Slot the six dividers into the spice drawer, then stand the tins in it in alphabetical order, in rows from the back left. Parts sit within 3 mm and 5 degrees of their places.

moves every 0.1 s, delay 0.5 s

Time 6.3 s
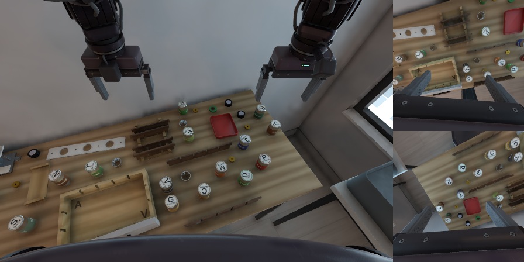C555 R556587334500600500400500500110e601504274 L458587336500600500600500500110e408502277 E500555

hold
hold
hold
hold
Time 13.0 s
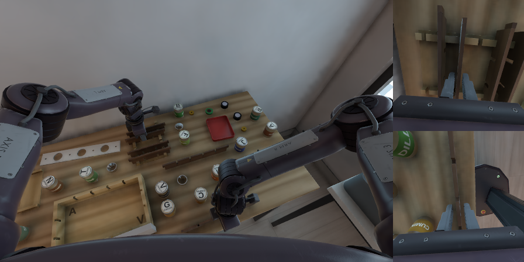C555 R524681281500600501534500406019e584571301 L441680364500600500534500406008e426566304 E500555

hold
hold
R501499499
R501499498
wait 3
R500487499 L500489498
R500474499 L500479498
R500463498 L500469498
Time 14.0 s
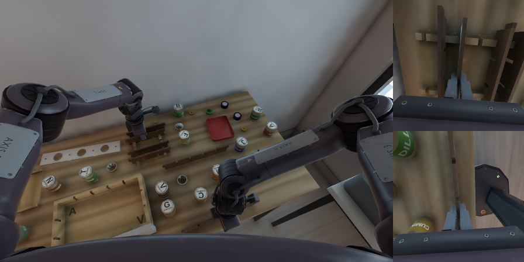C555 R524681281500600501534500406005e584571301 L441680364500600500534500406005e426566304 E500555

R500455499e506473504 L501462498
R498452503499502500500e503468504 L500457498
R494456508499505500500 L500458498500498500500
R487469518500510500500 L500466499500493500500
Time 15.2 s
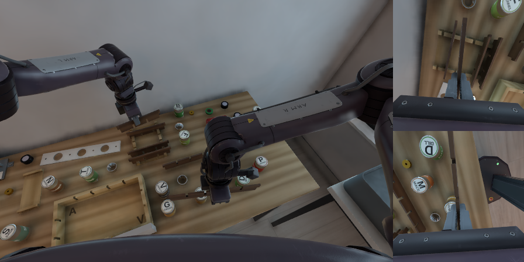C555 R515650295500600500509500400005e583554304 L441651365500600500551500414005e415549302 E500555

R479499532501517500500e472495504 L500499498500486500500
R481499528501516500500e476501502 L501499498500488500500
R484498524501513501500 L501499498500490501500
R488499519501510501500 L502499498500492501500
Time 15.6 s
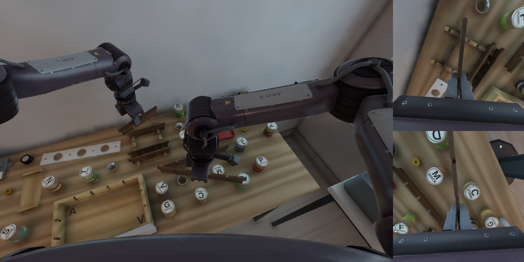C555 R505651309501600500482500402005e574555307 L441651364500600499570500429005e414551301 E500555

R492500512500507500500e484500500 L502499498500494500500
R496499505500504500500e489497500
hold
hold
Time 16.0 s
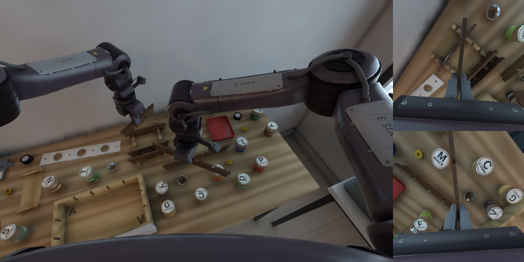C555 R495650323501600500458500409005e563553308 L441650364500600499583500444005e414552301 E500555

R502500499
hold
hold
hold
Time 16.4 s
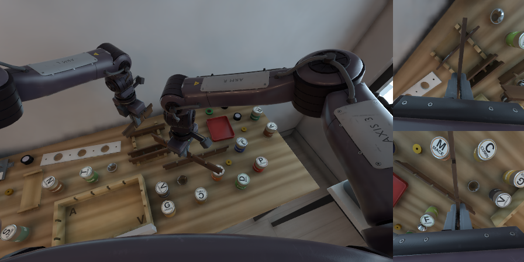C555 R492651328501600500450500413005e557553308 L442651364500600499587500450005e414553301 E500555

R502499498
hold
hold
hold
B500500502
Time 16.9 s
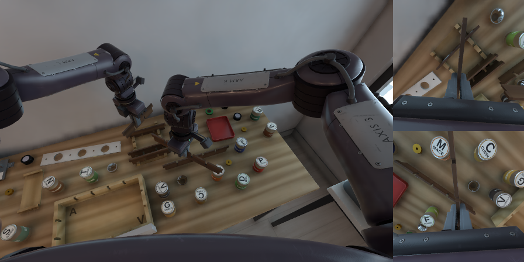C555 R492651328500600500450500413005e557553308 L441651364500600499587500450005e414553301 E500555

B500499510
B501498520
B502497531
B502497540
B502496549
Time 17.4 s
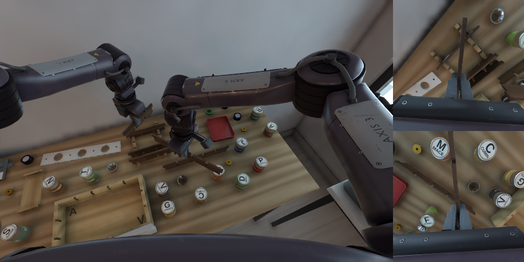C555 R492651328500600500450500413005e557553308 L441651364500600499587500450005e414553301 E500555

B502495557
B503495564
B503494569
B503494573
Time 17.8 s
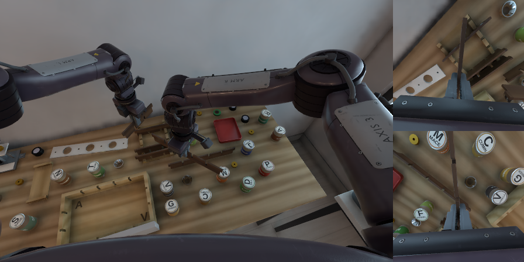C555 R492651328500600500450500413005e558553307 L441651364500600499587500450005e415553303 E500555

B503494576
B504494577
B504493577
R501499499 B503493575
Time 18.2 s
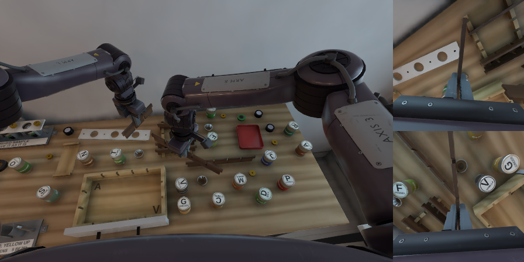C555 R492651328500600500450500413005e559553307 L441651364500600499587500450005e416553303 E500555

B503494572
B503495567
L501498498 B503495561
B502495555
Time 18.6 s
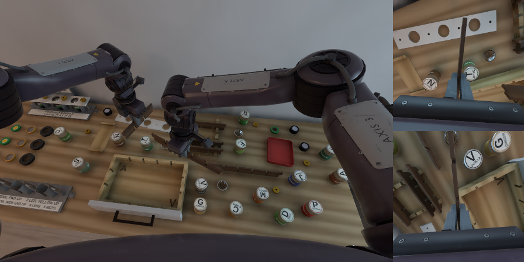C555 R492651328501600500450500413005e560553306 L441651364500600499587500450005e417553303 E500555

B502496547
B502497537
B501498527
B501498518
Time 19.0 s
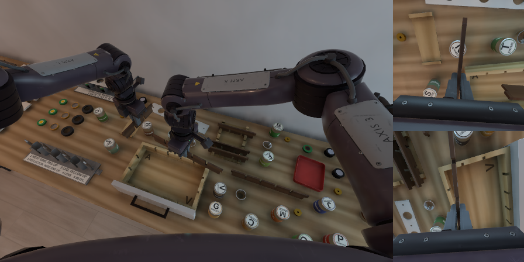C555 R492651328501600500450500413005e559553307 L442651364500600499587500450005e416553303 E500555

hold
hold
hold
hold
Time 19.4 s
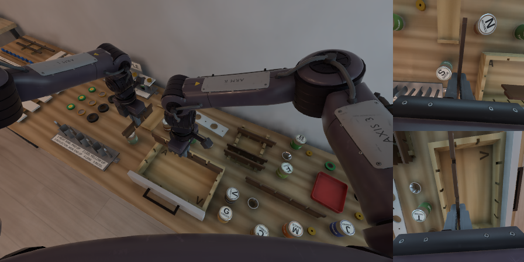C555 R492651328501600500450500413005e558553308 L442651364500600499587500450005e415553302 E500555

hold
R501508499
R501517499
R501523499
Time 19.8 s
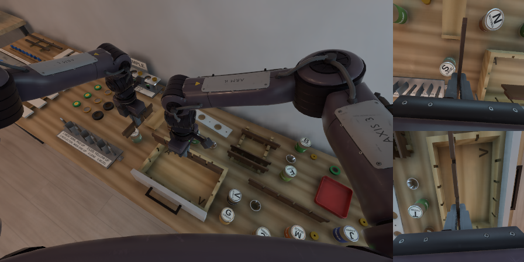C555 R492651328501600500450500413005e557553308 L442651364500600499587500450005e414553301 E500555

R501525499
R501522498
R502516498
R501507499
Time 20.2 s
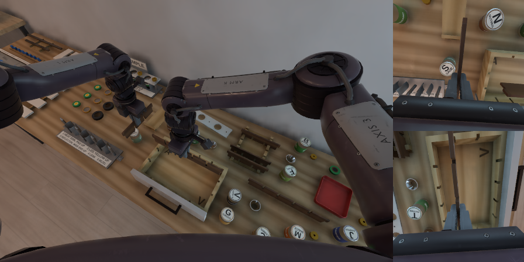C555 R492654328501600500450500413005e557554308 L442651364500600499587500450005e414553301 E500555

hold
hold
hold
hold
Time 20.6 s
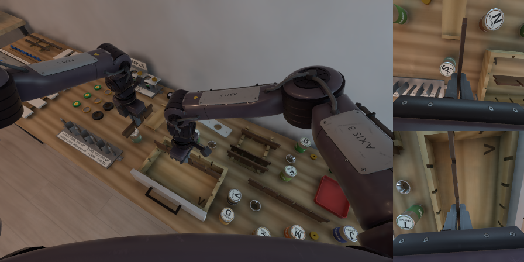C555 R492663328501600500450500413005e555560307 L442651364500600499587500450005e414553301 E500555

R501500498501500501500
R500501498502500503500
R500502498501500503500
R501503499
R502503498
R502503497
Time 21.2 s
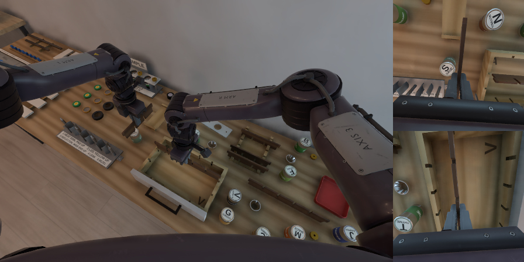C555 R492665328500600500450500413005e554562307 L442651364500600499587500450005e414553301 E500555

R502503498
R502504498
R502505499
R500504499
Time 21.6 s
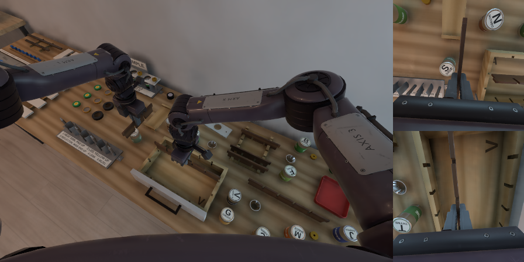C555 R492667328497600501450500413005e556562307 L441651364500600499587500450005e414553301 E500555

R498504500
R499504500
R500504499
R501504499
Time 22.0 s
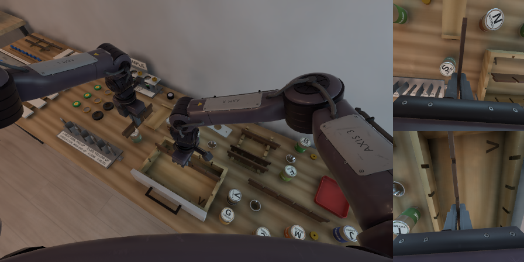C555 R493669328497600501450500413005e557564307 L442651364500600499587500450005e414553301 E500555

R502505499
R503503498
R504501497
R504501497
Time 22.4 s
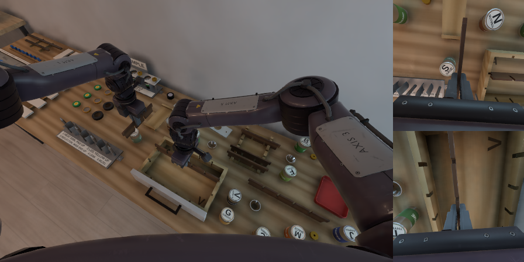C555 R492671328497600501450500413005e555565307 L442651364500600499587500450005e414553301 E500555

hold
R504503498
R503505498e499501499 L502498498
R503506498e497501499
